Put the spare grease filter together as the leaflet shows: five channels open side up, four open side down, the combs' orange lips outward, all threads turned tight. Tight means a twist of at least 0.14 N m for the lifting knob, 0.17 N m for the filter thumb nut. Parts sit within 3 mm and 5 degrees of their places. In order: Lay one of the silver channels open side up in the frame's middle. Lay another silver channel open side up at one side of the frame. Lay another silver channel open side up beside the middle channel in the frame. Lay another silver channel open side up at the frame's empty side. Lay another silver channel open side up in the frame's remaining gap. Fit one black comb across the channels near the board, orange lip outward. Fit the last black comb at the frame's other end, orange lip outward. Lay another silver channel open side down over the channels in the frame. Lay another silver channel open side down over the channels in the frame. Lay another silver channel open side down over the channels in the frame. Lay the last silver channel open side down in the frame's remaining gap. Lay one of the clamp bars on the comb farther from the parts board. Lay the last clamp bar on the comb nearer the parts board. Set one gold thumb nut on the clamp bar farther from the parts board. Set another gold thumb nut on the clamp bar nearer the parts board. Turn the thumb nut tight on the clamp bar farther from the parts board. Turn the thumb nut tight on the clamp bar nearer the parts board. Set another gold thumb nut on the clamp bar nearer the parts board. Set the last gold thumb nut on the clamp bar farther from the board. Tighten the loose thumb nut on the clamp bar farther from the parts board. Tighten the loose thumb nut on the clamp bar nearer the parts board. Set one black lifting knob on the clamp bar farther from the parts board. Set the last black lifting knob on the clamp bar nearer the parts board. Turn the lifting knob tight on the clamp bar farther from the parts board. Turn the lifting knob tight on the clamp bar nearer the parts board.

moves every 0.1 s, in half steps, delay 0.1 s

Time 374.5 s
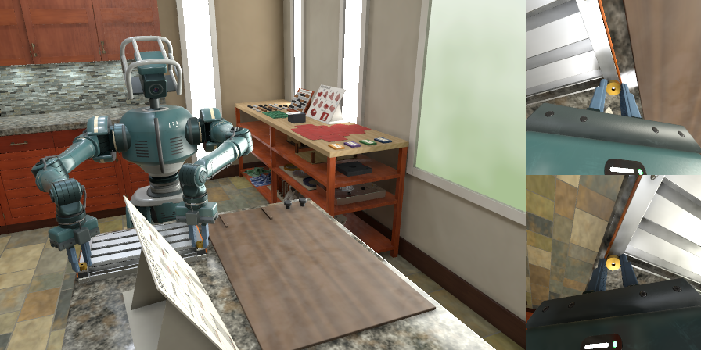C519 R374640478501600499557500582023e329594539 L449642504500600500599500483024e476582573

R500498500500500500500
hold
R500498500500500500512 L498498501500498500512
hold
hold
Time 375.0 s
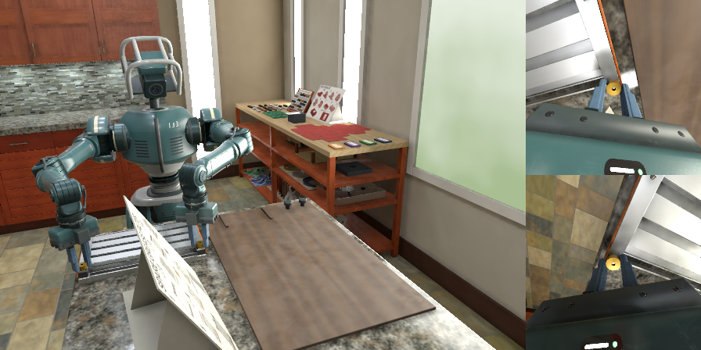C519 R374640478501600499557500582027e329594539 L448642504500600500598500483031e475582573

hold
R500502500502476499500 L503502501500476500500
R500502500500436500500 L503500501500436500500
R500500500500406500500 L502500499500406500500
R500500500500396500500 L500500500500396500500
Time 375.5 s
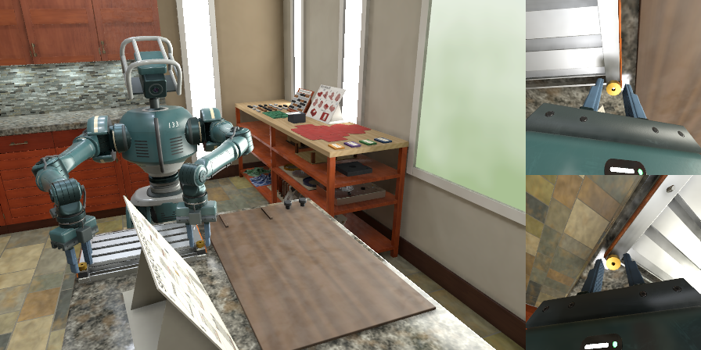C519 R374640478501600499529500596035e329593539 L449642504500600500599500514036e476582573

R500500500500394500500 L500500500500394500500
R500500500500394500500 L500500500500394500500
R500498500500394500500 L500500500500394500500
R500500500500394500500 L500500500500394500500
R500500500500394500500 L500500500500394500500
